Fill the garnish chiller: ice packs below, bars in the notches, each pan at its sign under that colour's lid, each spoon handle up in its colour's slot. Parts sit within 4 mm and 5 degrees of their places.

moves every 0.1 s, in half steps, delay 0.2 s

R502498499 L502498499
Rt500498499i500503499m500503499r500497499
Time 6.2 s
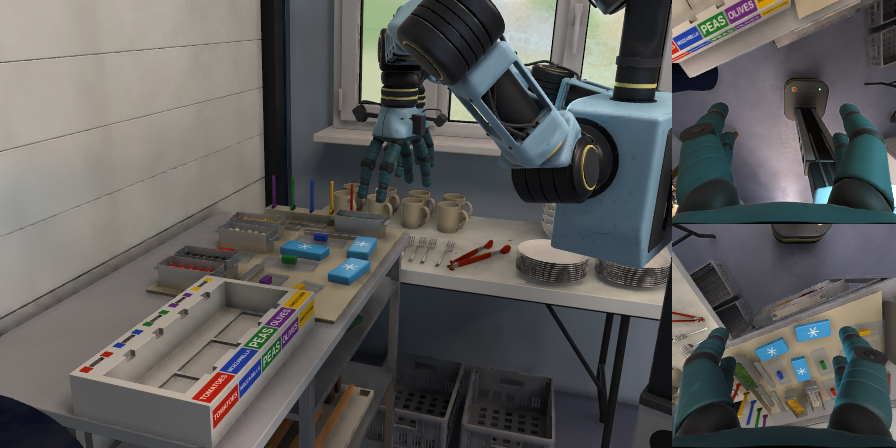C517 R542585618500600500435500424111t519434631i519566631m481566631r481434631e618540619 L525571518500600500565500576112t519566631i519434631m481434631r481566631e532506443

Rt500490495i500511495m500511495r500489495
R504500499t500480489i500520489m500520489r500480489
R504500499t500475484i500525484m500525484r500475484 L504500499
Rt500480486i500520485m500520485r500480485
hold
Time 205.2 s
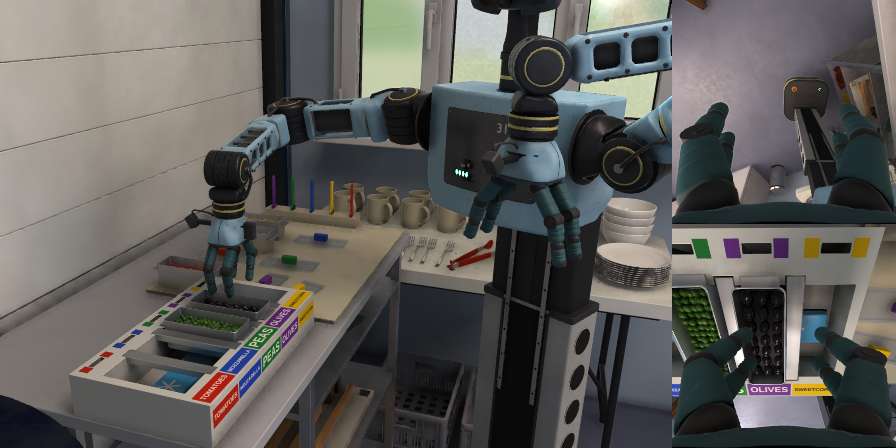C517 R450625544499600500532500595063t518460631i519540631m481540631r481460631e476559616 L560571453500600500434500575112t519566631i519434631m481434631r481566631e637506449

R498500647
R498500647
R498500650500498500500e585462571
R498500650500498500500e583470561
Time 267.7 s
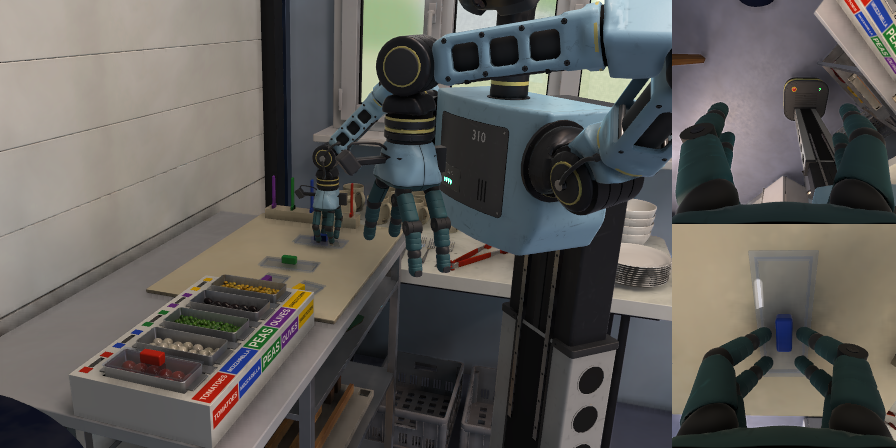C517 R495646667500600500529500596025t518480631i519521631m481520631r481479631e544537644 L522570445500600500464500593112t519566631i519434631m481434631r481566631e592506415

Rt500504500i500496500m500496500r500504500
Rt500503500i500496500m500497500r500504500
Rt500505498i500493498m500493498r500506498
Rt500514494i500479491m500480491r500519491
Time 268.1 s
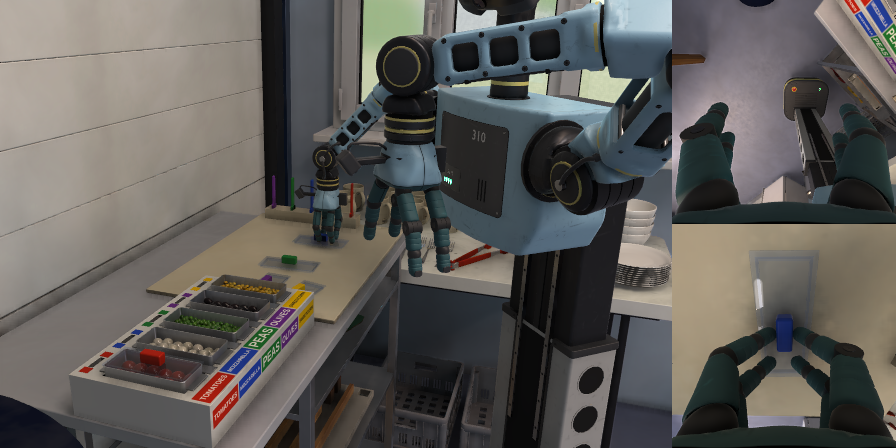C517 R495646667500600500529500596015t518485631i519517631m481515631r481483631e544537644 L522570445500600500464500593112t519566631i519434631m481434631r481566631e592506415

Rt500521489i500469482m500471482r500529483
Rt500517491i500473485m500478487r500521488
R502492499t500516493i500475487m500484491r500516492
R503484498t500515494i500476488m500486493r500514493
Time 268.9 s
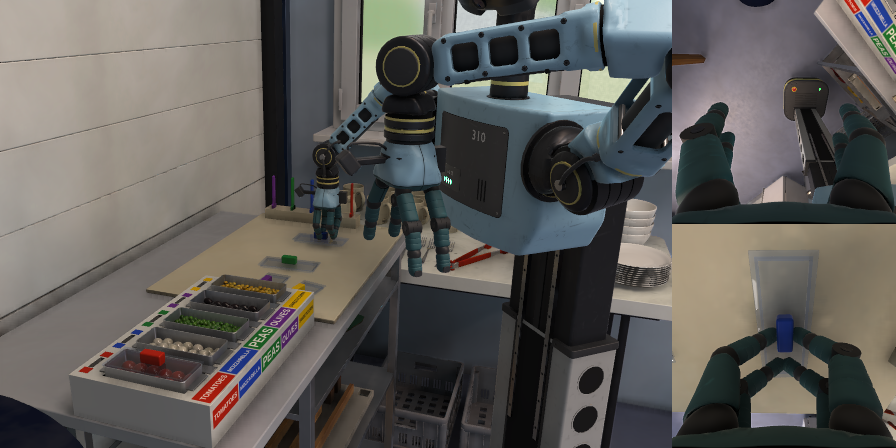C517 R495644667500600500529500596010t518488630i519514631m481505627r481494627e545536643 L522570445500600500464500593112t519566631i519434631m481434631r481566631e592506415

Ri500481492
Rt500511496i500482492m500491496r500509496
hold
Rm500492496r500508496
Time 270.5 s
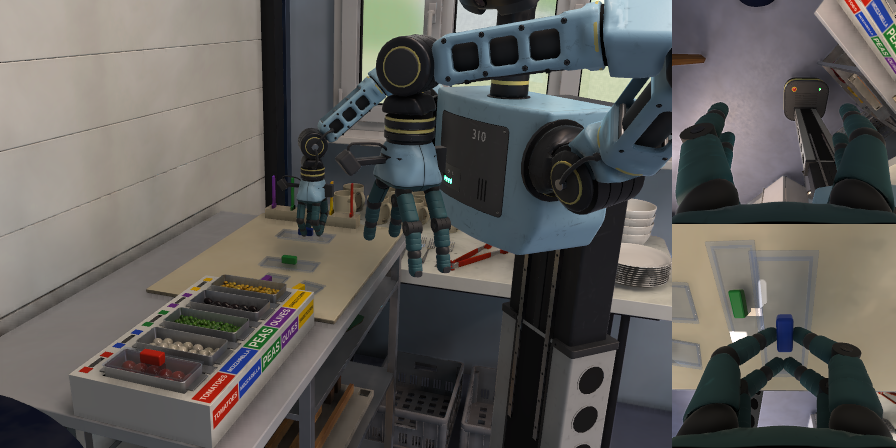C517 R485632636500600501529499596011t518487631i519515631m481506628r481493628e544528641 L522570445500600500464500593112t519566631i519434631m481434631r481566631e592506415

R459476353t500506498i500489496m500498499r500502499
R457478354t500505498i500491497m500499500r500501500
R457478354498502501500t500504498i500492497m500501500r500499500
R457478354t500504499i500493498r500498501
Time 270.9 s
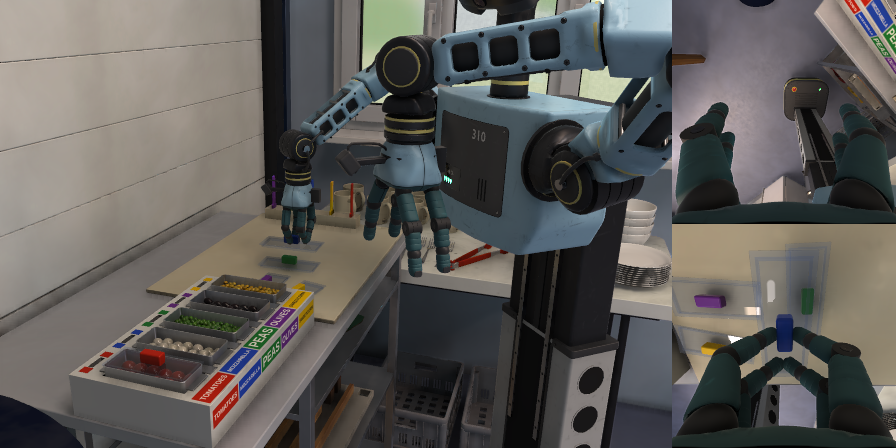C517 R478629612501600500530500595011t518487631i519515631m481506628r481493628e535533642 L522570445500600500464500593112t519566631i519434631m481434631r481566631e592506415

R457476354t500503499i500494498m500502501
R457476354t500505499i500492497m500499500r500501500
R458476351t500506498i500491496m500498499r500502499
R458476351499502503500i500491497m500498499e389606425
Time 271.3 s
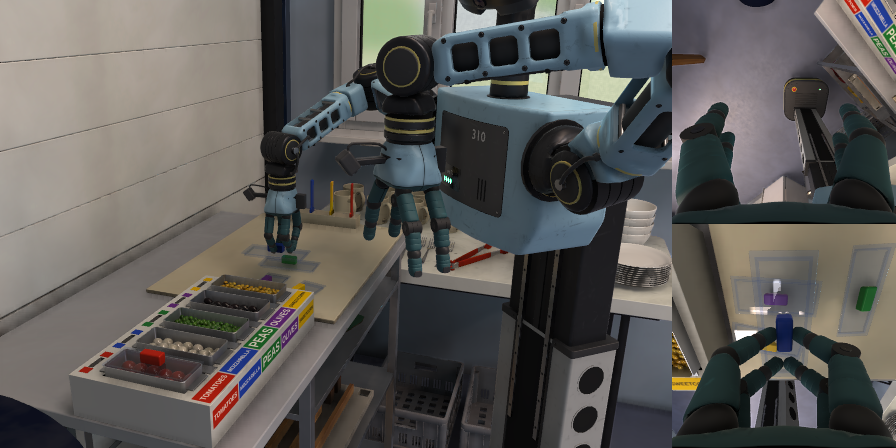C517 R471625589501600500530500595012t518486631i519515631m481507629r481491629e521545641 L522570445500600500464500593112t519566631i519434631m481434631r481566631e592506415

R458478351t500504498i500493497m500500499r500499500e392596408
R459478353i500494498m500501501
R459478353m500502501
R460480352t500506498i500491496m500498499r500502499
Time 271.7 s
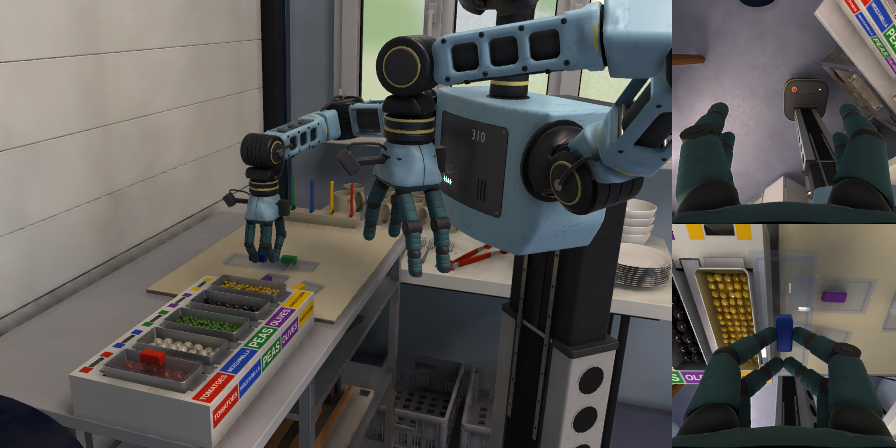C517 R463622566501600500531500595012t518487631i519515631m481506629r481492629e504563631 L522570445500600500464500593112t519566631i519434631m481434631r481566631e592506415

R459480350t500508497i500487495m500494497r500506498
R459482350498500501500t500509497i500486495m500493497
R459486353i500486494m500494497r500506497
R459490353r500505498
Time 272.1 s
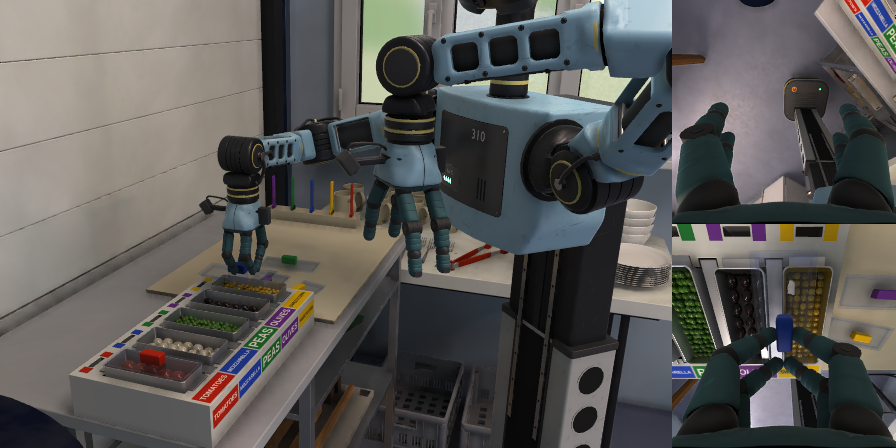C517 R456619543500600500531500595012t518487631i519515631m481506628r481492628e490573611 L522571445500600500464500593112t519566631i519434631m481434631r481566631e592506415

R459494353t500508497i500487495m500496498
R458500355i500488495r500503498
R459508360499502503500t500507498i500489496m500497499r500503499
R464520375
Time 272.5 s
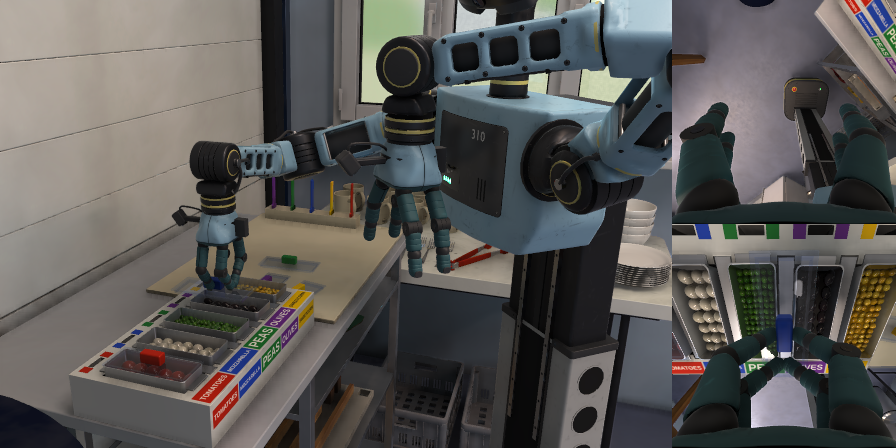C517 R449617519501600500532500595011t518487631i519515631m481505628r481493628e481574588 L522571445500600500464500593112t519566631i519434631m481434631r481566631e592506415

R471530397r500503499
R479538428m500498499
R487540458t500506498i500491497m500499500r500501500
R492532481t500505498i500492497m500501500r500499500
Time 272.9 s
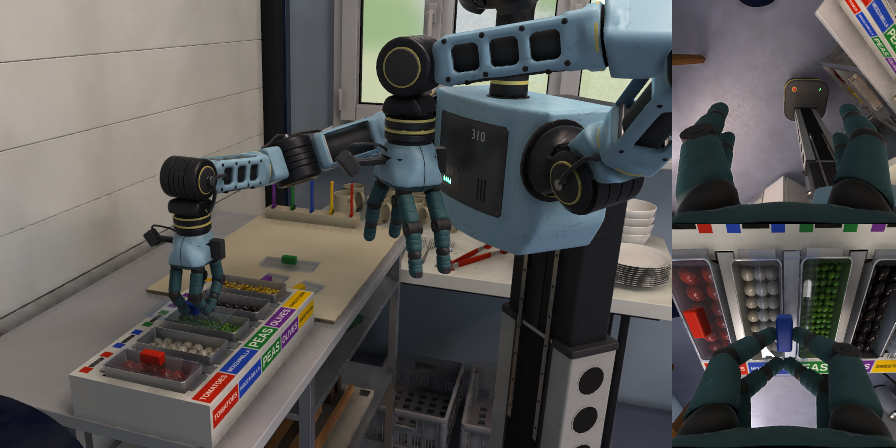C517 R443619498501600501532499595011t518487631i519515631m481506628r481493628e480571565 L522571445500600500464500593112t519566631i519434631m481434631r481566631e592506415

Ri500493497
R498508501t500504499i500493498r500499501
Rm500501500r500499500
Rt500505498i500491497m500499500r500501500
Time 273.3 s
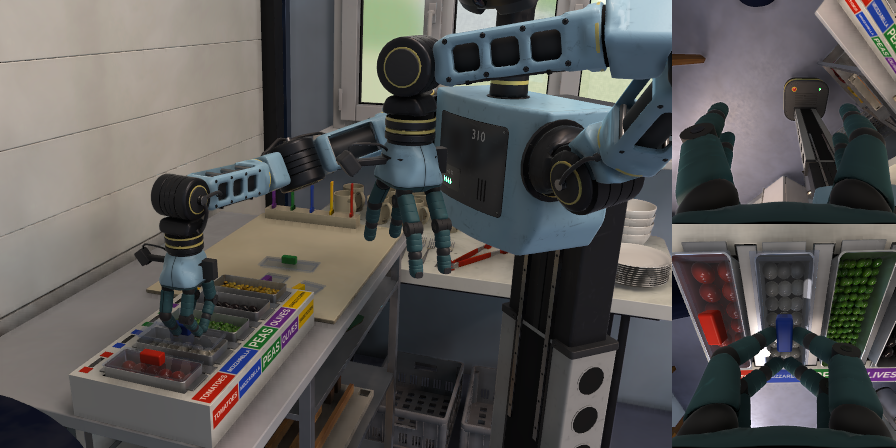C517 R441624493500600500532499595012t518487631i519515631m481507629r481492629e482571558 L522571445500600500464500593112t519566631i519434631m481434631r481566631e592506415

hold
Ri500492497m500499500r500501500
Rt500504498
hold
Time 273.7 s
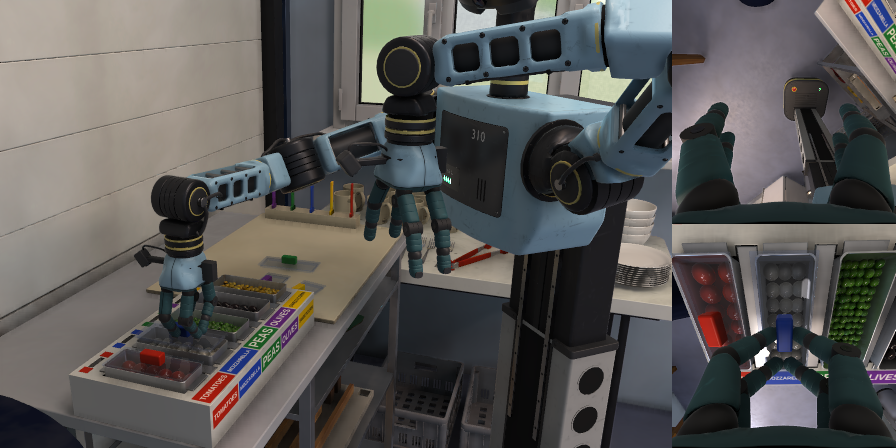C517 R441625492500600500532500595012t518487631i519515631m481507629r481491629e482571558 L522571445500600500464500593112t519566631i519434631m481434631r481566631e592506415

hold
Rt500506498i500490496m500498499r500503499
Rt500508498i500488496m500495498r500505498
R502498506t500509497i500487495r500506497
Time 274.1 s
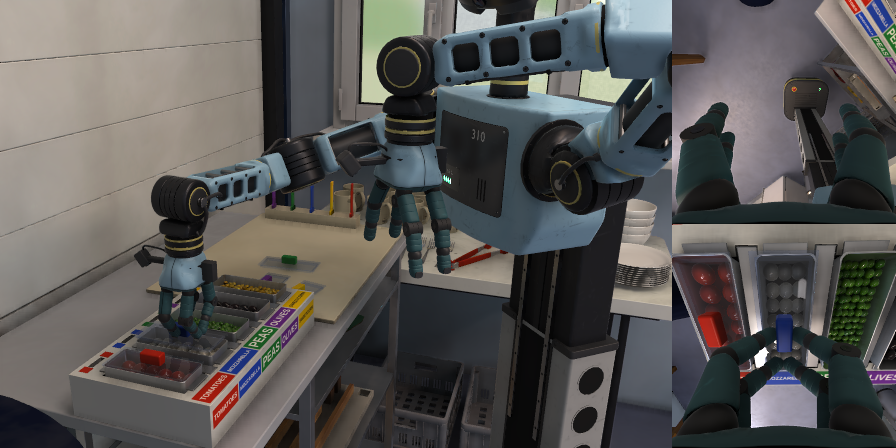C517 R441625493500600500532500595012t518486631i519515631m481507629r481491629e482572558 L522571445500600500464500593112t519566631i519434631m481434631r481566631e592506415

Rm500495498r500505498
Rt500507498i500489496m500497499r500503499
Rt500506498i500490496m500499499r500501499
Rt500505498i500492497m500501500r500499500
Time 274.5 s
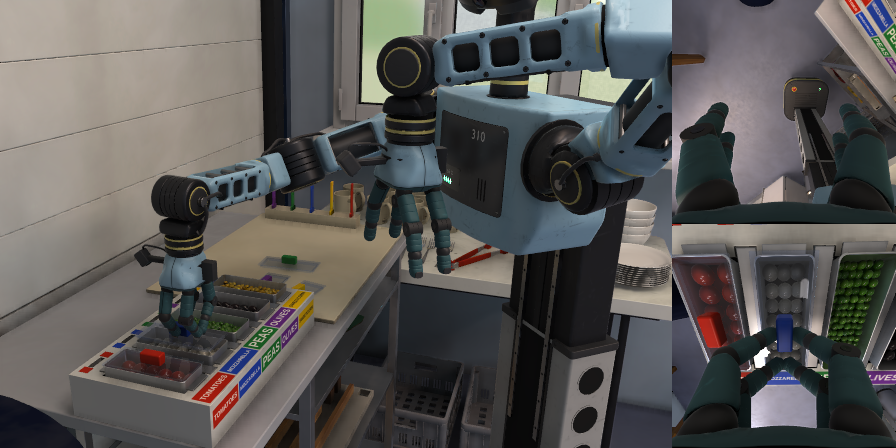C517 R441625493500600500532500595011t518487631i519515631m481506628r481493629e482572558 L522571445500600500464500593112t519566631i519434631m481434631r481566631e592506415

Rt500504498i500493497r500499500
Rt500504499i500494498m500502501r500498501
Rt500505498i500492497m500499500r500501500
R502500503t500507498i500489496m500496499r500504499
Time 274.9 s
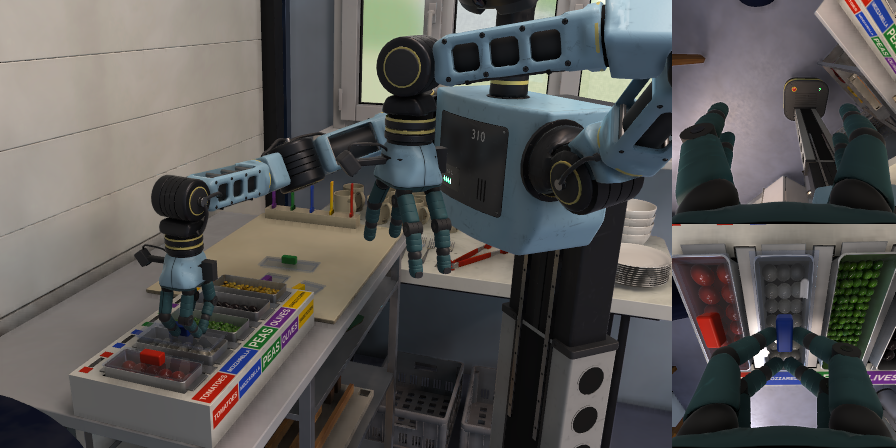C517 R441625493500600500532500595012t518487631i519515631m481507629r481492629e482572558 L522571445500600500464500593112t519566631i519434631m481434631r481566631e592506415

R504504502m500496498r500504498
R504512502m500497499
R503518501t500505498i500491497m500499499r500501499
R501518502t500504498i500492497m500501500r500499500
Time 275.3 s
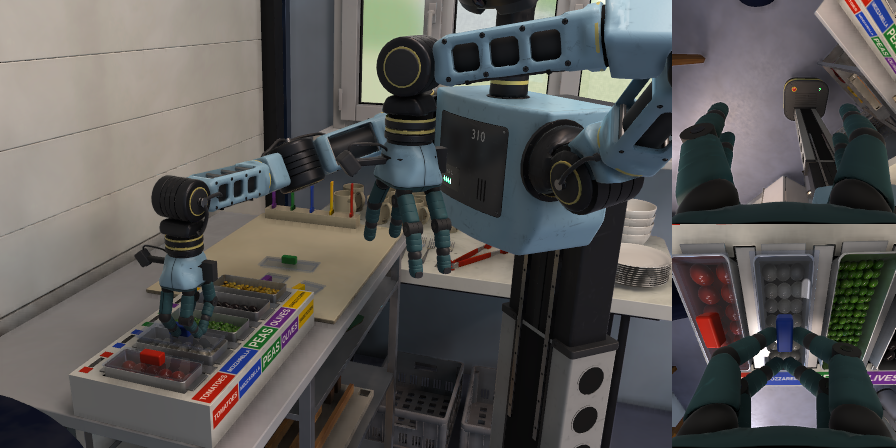C517 R441625493500600500532500595012t518487631i519515631m481506628r481492629e482572558 L522571445500600500464500593112t519566631i519434631m481434631r481566631e592506415

Rt500504499i500493498
hold
Rt500507498i500489496m500497499r500503499
Ri500488495m500496498r500504498
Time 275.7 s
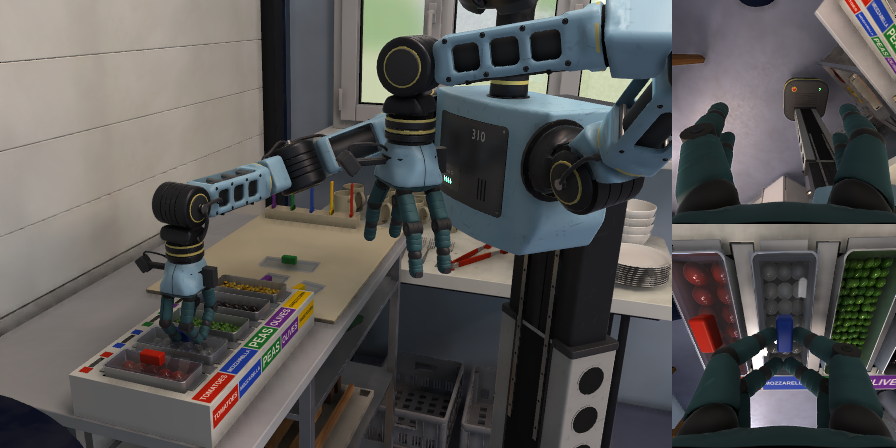C517 R441627493500600500532500595012t518487631i519515631m481507629r481491629e482573558 L522571445500600500464500593112t519566631i519434631m481434631r481566631e592506415

Ri500489496m500497499r500503499
R502502503t500506498i500490497m500499500r500502500
Rt500505498i500491497r500501500
hold
Rt500503499i500494498m500499500r500500499
R502500503t500501500i500498500m500500499r500500499
R502498503t500499500i500501500m500501500r500499500
Rt500497500i500503500m500503500r500497500
R502494503t500495500i500505500m500505501r500495501
R502474503
R504452509t500496500i500504500m500508501r500494501
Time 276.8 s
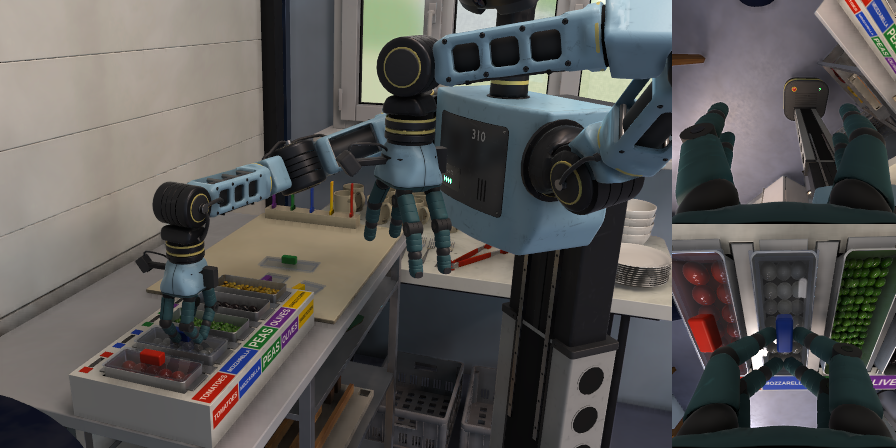C517 R441628493500600500532500595015t518485631i519517631m481507629r481491629e482573558 L522571445500600500464500593112t519566631i519434631m481434631r481566631e592506415

R512446544i500501500m500508501r500494501
R524454587499498498500m500508502r500494502
R533470624m500505501r500495501
R537484645m500503501
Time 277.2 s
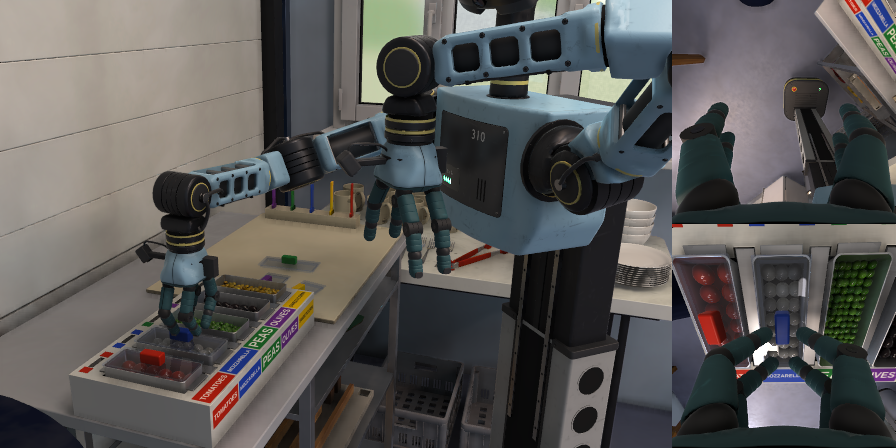C517 R442622494500600500532500595024t518480631i519521631m481514630r481485629e481571561 L522571444500600500464500593112t519566631i519434631m481434631r481566631e592506415

R541494650502498499500m500502500
R542500652502498499500
R544502651m500501500
R544502651501498497500
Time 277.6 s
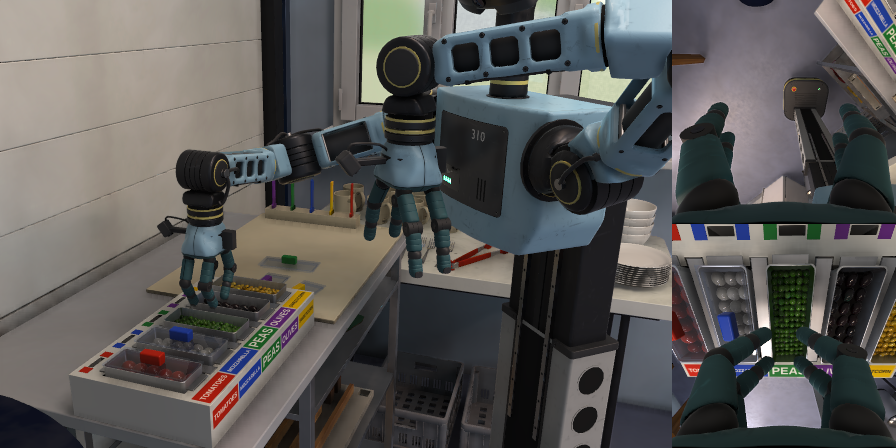C517 R446619514499600499532501595024t518480631i519520631m481519631r481481631e480574583 L522570445500600500464500593112t519566631i519434631m481434631r481566631e592506415

R545500652
R543500653502498496500
R542500652503496498500
R542502652
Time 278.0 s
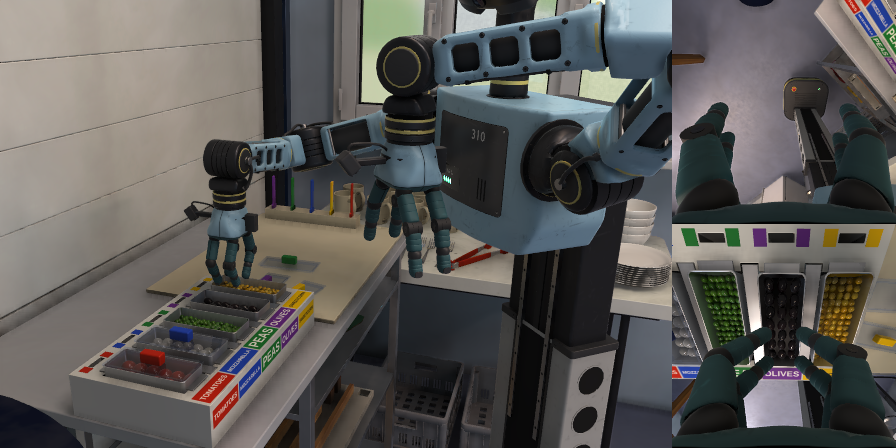C517 R453619538499600499531501595024t518480631i519520631m481520631r481480631e487573607 L522571445500600500464500593112t519566631i519434631m481434631r481566631e592506415

R544502651
R544502651502498499500
R544504651
R542506649
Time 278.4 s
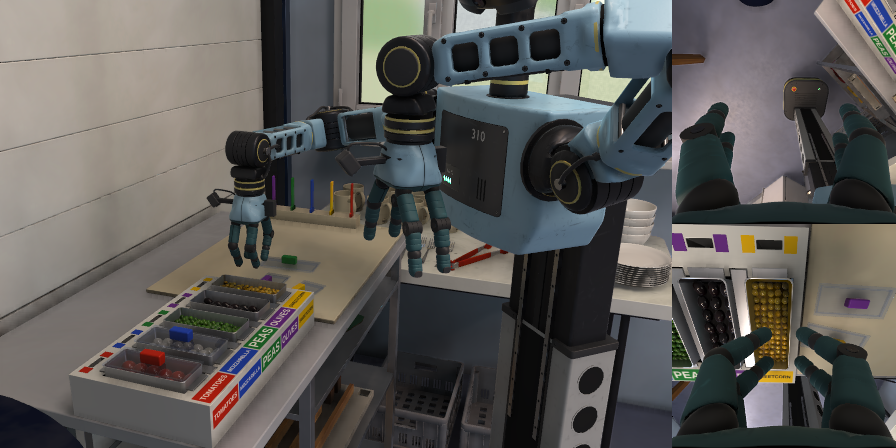C517 R459619561500600499529501596024t518480631i519520631m481520631r481480631e500565627 L522570445500600500464500593112t519566631i519434631m481434631r481566631e592506415

R541510647502498499500
R541514647
R541520647500498500500
R540526646500498500500
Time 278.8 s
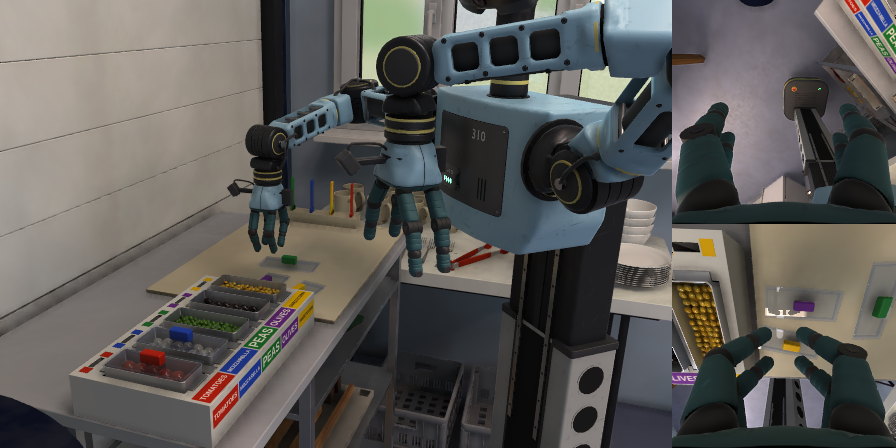C517 R466621585500600500528500596024t518480631i519520631m481520631r481480631e517550639 L522570445500600500464500593112t519566631i519434631m481434631r481566631e592506415

R540534641500498500500
R537544633
R533554612
R526562588503498501500
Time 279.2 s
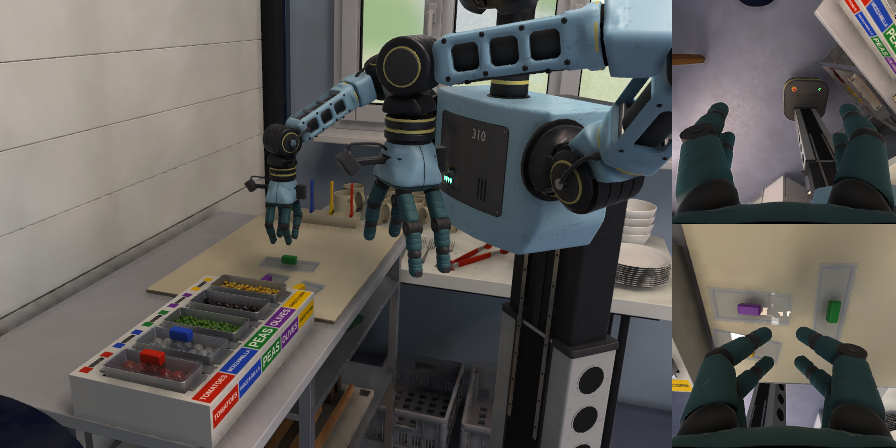C517 R472625608500600499527501596024t518480631i519520631m481520631r481480631e531536642 L522570445500600500464500593112t519566631i519434631m481434631r481566631e592506415

R519560559e499512503
R513552535
R506534517
hold
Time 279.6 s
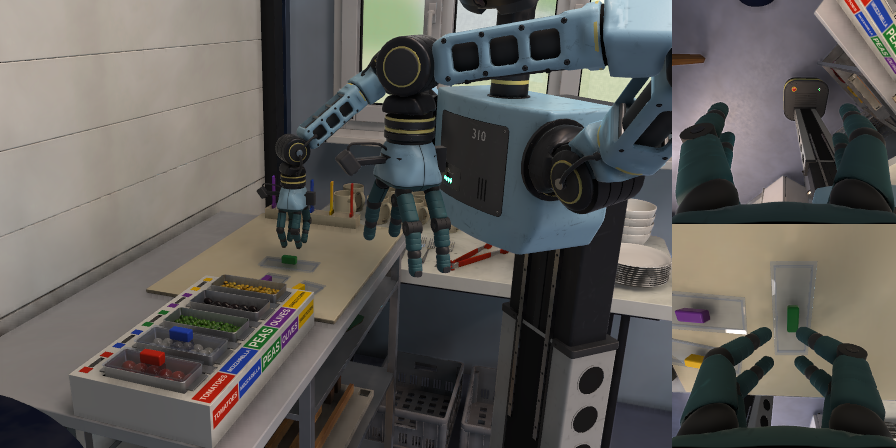C517 R476634624501600499526501596024t518480631i519520631m481520631r481480631e534534642 L522570445500600500464500593112t519566631i519434631m481434631r481566631e592506415

hold
R503500498500500500500
hold
hold
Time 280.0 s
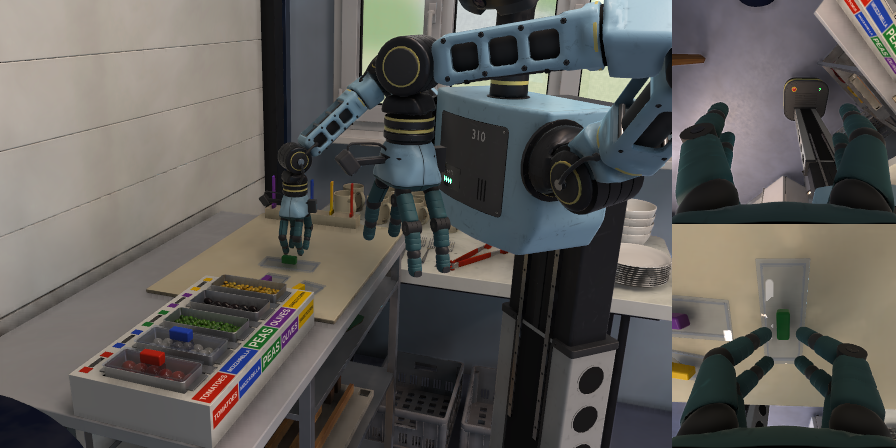C517 R476639626500600500526500597024t518480631i519520631m481520631r481480631e533535642 L522570445500600500464500593112t519566631i519434631m481434631r481566631e592506415

hold
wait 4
R502498496
hold
hold
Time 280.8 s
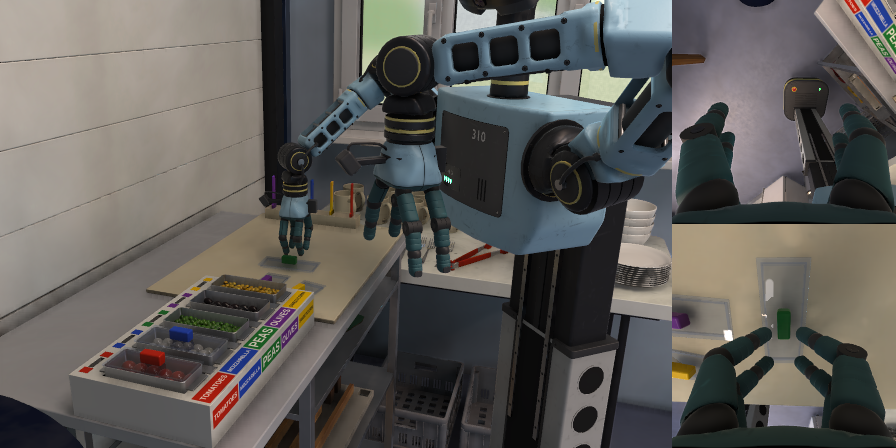C517 R476639626501600500526500597024t518480631i519520631m481520631r481480631e533536642 L522570445500600500464500593112t519566631i519434631m481434631r481566631e592506415

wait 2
R503500501
R506504501
R506516501
R504528499
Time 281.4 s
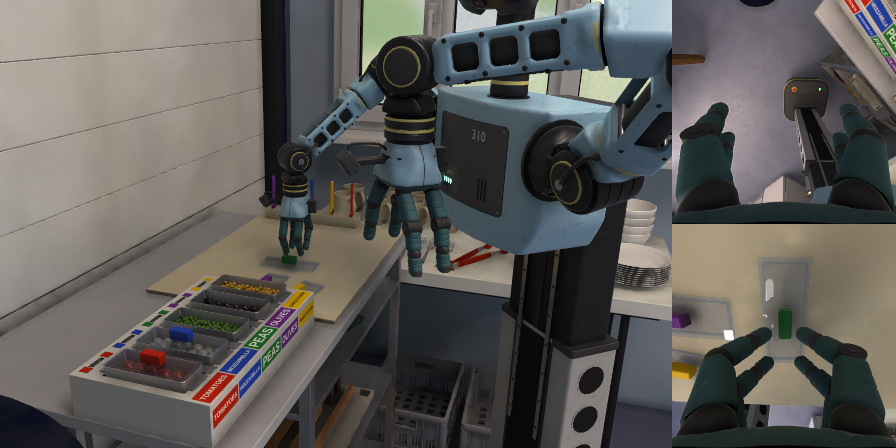C517 R476639625501600500526500597024t518480631i519520631m481520631r481480631e533536642 L522570445500600500464500593112t519566631i519434631m481434631r481566631e592506415

R503536501
R502536499
R502528499
hold
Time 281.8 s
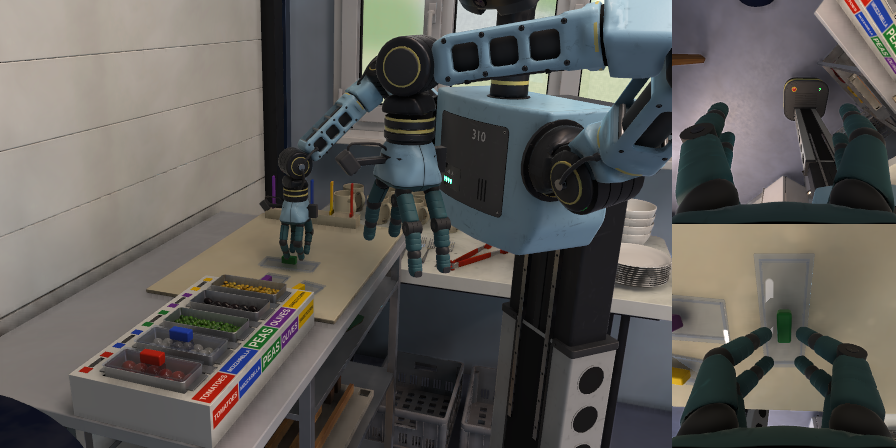C517 R477642625501600500526500597024t518480631i519520631m481520631r481480631e532537642 L522570445500600500464500593112t519566631i519434631m481434631r481566631e592506415

hold
hold
hold
Rt500505500i500495500m500496500r500504500
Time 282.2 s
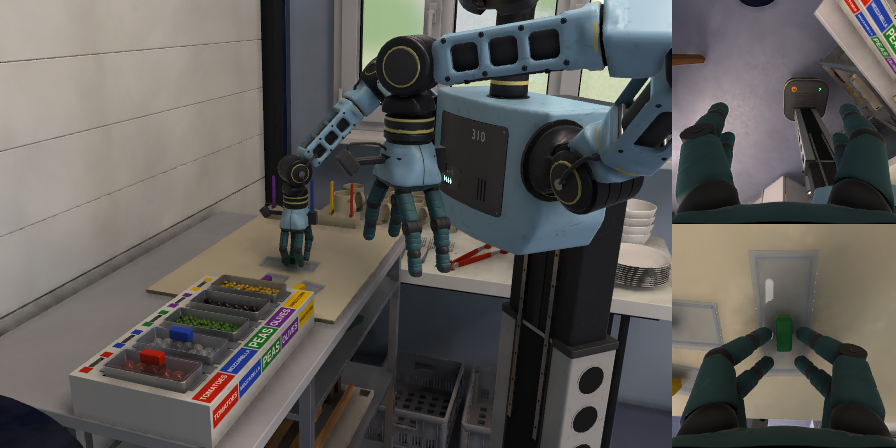C517 R477646625501600500526500596024t518480631i519520631m481520631r481480631e530539642 L522570445500600500464500593112t519566631i519434631m481434631r481566631e592506415

hold
Rt500505500i500495500m500496500
Rt500504500i500495500m500496500r500504501
Rm500496500r500504501
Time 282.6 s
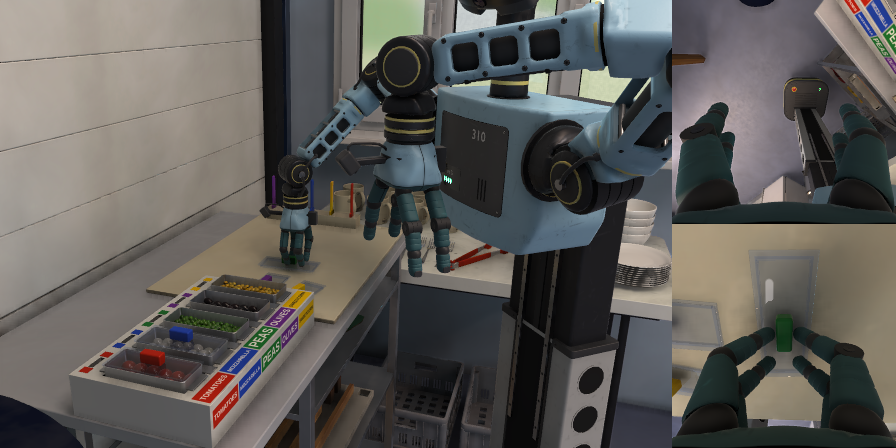C517 R477646625501600500526500597016t518484631i519517631m481517631r481483631e530539642 L522570445500600500464500593112t519566631i519434631m481434631r481566631e592506415

Rt500510496i500486494m500487495r500513495
Rt500518491i500473486m500475487r500524487
R502494499t500519490i500472484m500476486r500523486
R502486499t500514493i500478488m500488493r500512493
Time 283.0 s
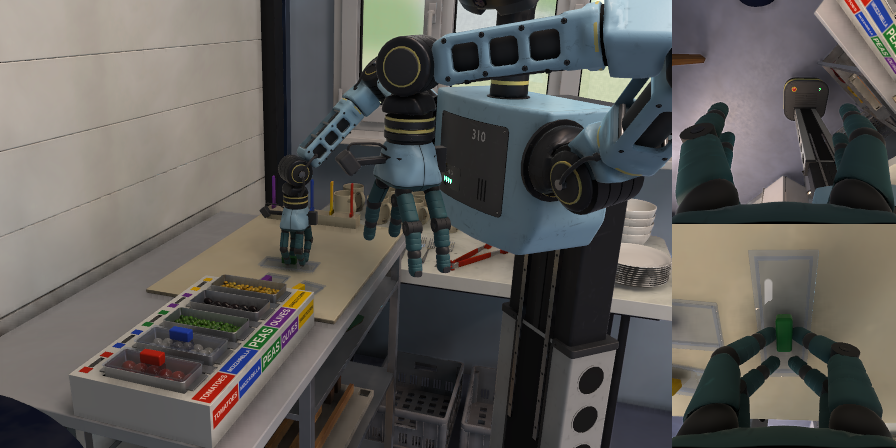C517 R477646625501600500526500597011t518486631i519514631m481510629r481490629e530539642 L522570445500600500464500593112t519566631i519434631m481434631r481566631e592506415

R502480499t500511495i500480490m500491495r500508495
R503478501i500481491m500492496r500508496
R503482501i500480490
Rt500513495i500479490m500490495r500511495
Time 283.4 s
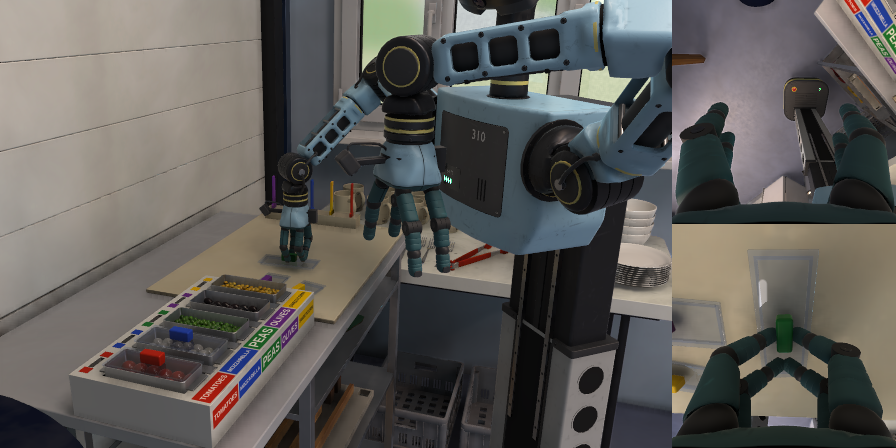C517 R477644625501600500526500597010t518487630i519514631m481505627r481494627e531538642 L522570445500600500464500593112t519566631i519434631m481434631r481566631e592506415

hold
hold
hold
R502476492
R499452479t500512495i500480490m500491495r500509495
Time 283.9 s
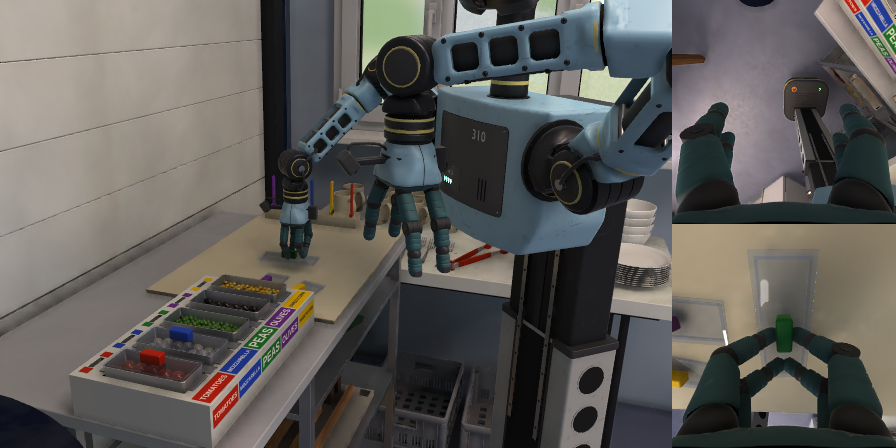C517 R477643625501600500526500597010t518487630i519514631m481505627r481494627e531537642 L522570445500600500464500593112t519566631i519434631m481434631r481566631e592506415

R490428452
R482418421500502500500
R475424392
R470436374500502500500
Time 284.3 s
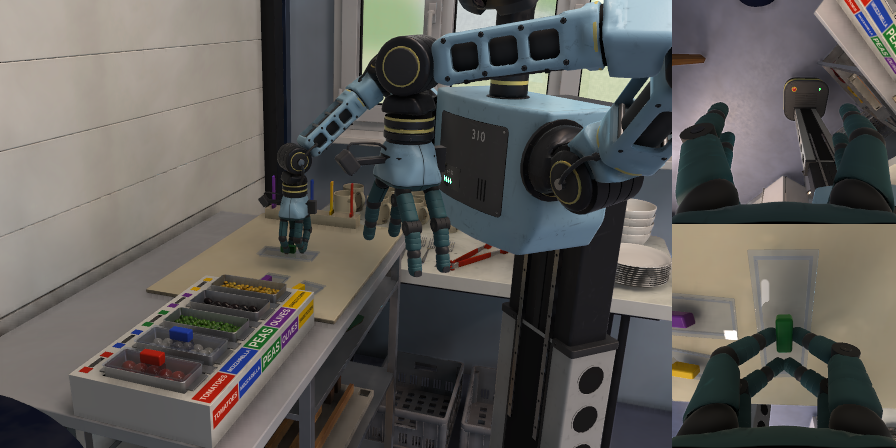C517 R476637623500600500526500596010t518487630i519514631m481505627r481494627e533535642 L522570445500600500464500593112t519566631i519434631m481434631r481566631e592506415

R468450363500502500500
R466462357
R465470355499502503500
R466478353499504503500
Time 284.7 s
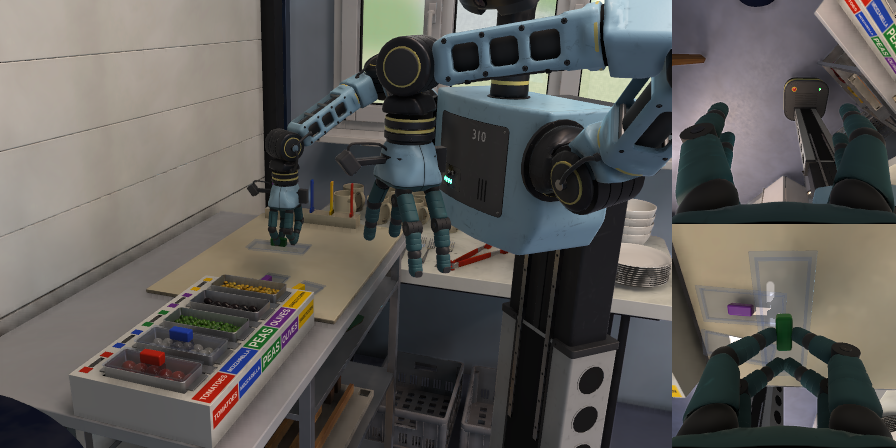C517 R471626605501600500527500596010t518487630i519514631m481505627r481494627e529538642 L522571445500600500464500593112t519566631i519434631m481434631r481566631e592506415

R466482353
R465486351
R465488351e393602417
R465490351498502501500
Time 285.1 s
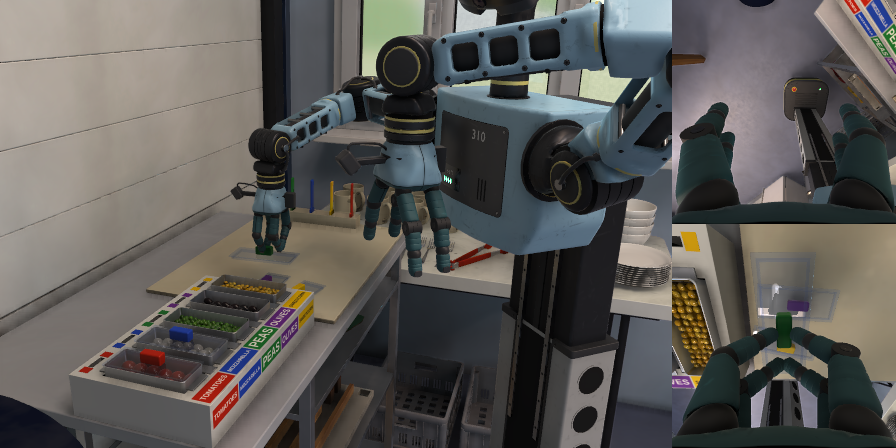C517 R465622582500600500529500596010t518487630i519514631m481505627r481494627e515552638 L522570445500600500464500593112t519566631i519434631m481434631r481566631e592506415

R465490351
R466492350500502500500
R466492350
R466494350500502500500
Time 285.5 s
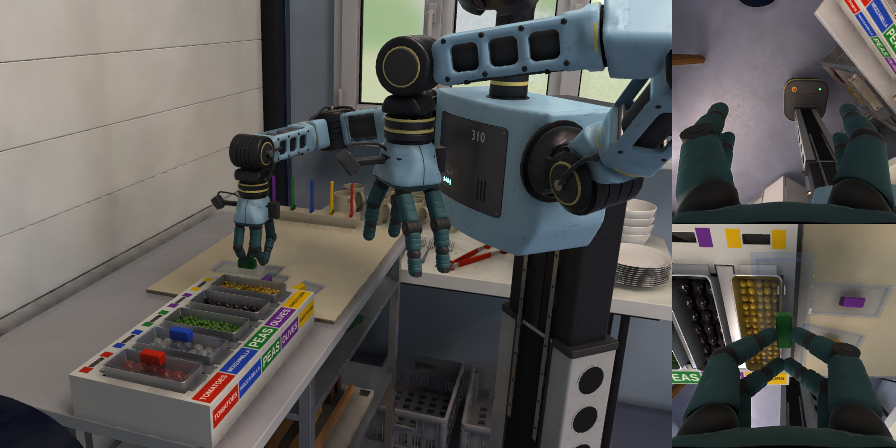C517 R459621558500600500530500595010t518487630i519514631m481505627r481494627e498568624 L522570445500600500464500593112t519566631i519434631m481434631r481566631e592506415

R466496353499502503500
R467500359499502503500
R472508373
R477514391
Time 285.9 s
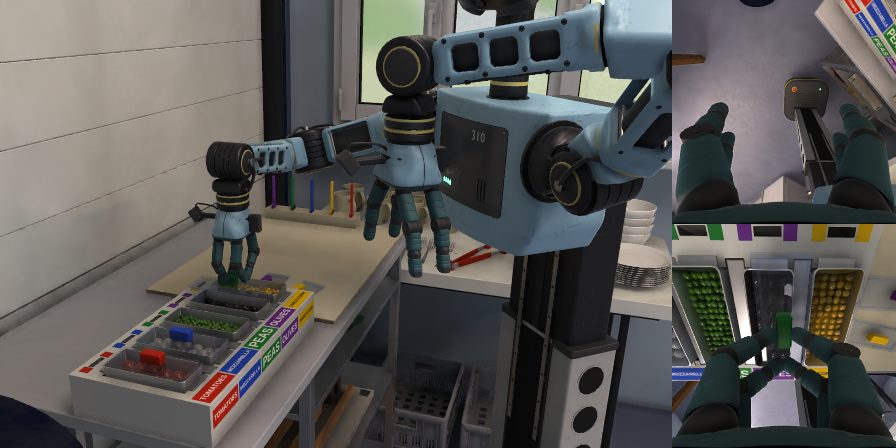C517 R453620535501600501531499595010t518487630i519514631m481505627r481494627e486575603 L522571445500600500464500593112t519566631i519434631m481434631r481566631e592506415

R482522418
R488528446
R493522471
R498514489497502502500
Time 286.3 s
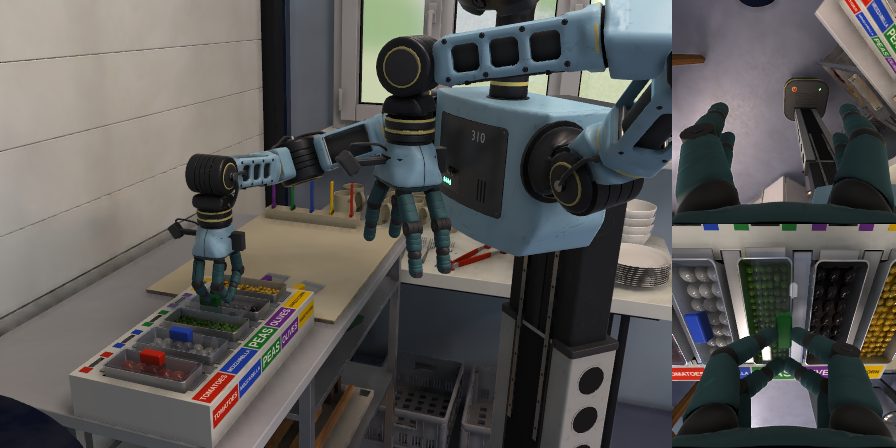C517 R449622516501600501531499595010t518487630i519514631m481505627r481494627e481576584 L522571445500600500464500593112t519566631i519434631m481434631r481566631e592506415

R500506500498502501500
R501502502
hold
hold
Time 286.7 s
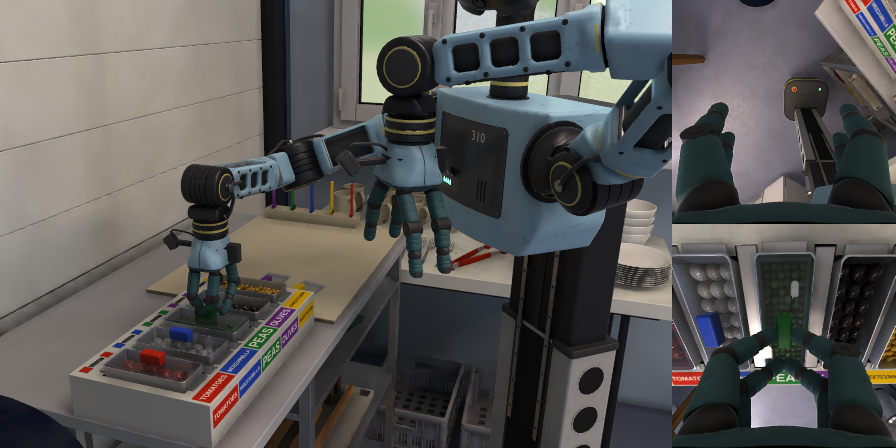C517 R448625512500600500532500595010t518487630i519514631m481505627r481494627e481577581 L522571445500600500464500593112t519566631i519434631m481434631r481566631e592506415

hold
hold
hold
R502498503
hold
